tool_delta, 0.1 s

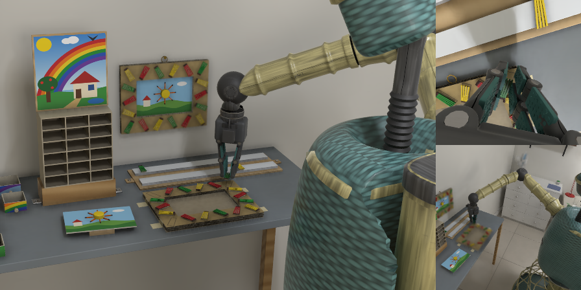R 61 807 1810, -1 100 -1, 98 1 -19, 14. Base. Camera 1641, 1 38 93, 100 -4 0

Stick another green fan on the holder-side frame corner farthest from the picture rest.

R501503510499500494494 B500500500
